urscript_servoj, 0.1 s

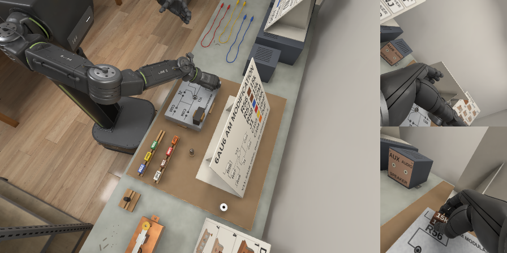R joints 84 17 -112 73 34 -39 105, 673 -8 71, 21 30 -93, 98 -9 19, 10, tips 13 26 104, 19 50 105, 3 48 106, -9 36 47, -18 35 43. L joints 28 55 -32 131 39 -24 129, 492 85 327, 17 -98 12, -97 -14 18, 81, tips 13 10 103, 18 -89 104, 3 -89 105, -11 -90 102, -24 -88 86. Torso joints 768. Base. Camera 714 -563 820, -12 40 -91, 97 23 -2
servoj([1.4670, 0.2887, -1.9595, 1.2669, 0.5907, -0.6744, 1.8361]) # right
rq_move(223) # right
set_thumb([0.013, 0.026, 0.104]) # right
set_index([0.019, 0.050, 0.105]) # right
set_middle([0.003, 0.048, 0.106]) # right
set_ring([-0.009, 0.036, 0.047]) # right
set_little([-0.018, 0.035, 0.043]) # right
servoj([0.4952, 0.9528, -0.5594, 2.2884, 0.6723, -0.4181, 2.2487]) # left
rq_move(0) # left
set_thumb([0.013, 0.010, 0.103]) # left
set_index([0.018, -0.089, 0.104]) # left
set_middle([0.003, -0.089, 0.105]) # left
set_ring([-0.011, -0.090, 0.102]) # left
set_little([-0.024, -0.088, 0.086]) # left
set_torso([0.768])
set_base([0.000, 0.000, 0.0000])

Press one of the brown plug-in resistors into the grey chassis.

servoj([1.4760, 0.2853, -1.9777, 1.2671, 0.5886, -0.6695, 1.8551]) # right
rq_move(255) # right
set_thumb([0.014, 0.034, 0.102]) # right
set_index([0.019, 0.047, 0.104]) # right
set_middle([0.004, 0.043, 0.104]) # right
set_ring([-0.009, 0.035, 0.047]) # right
servoj([0.4929, 0.9521, -0.5591, 2.2887, 0.6702, -0.4175, 2.2486]) # left
set_base([0.000, 0.000, -0.0006])
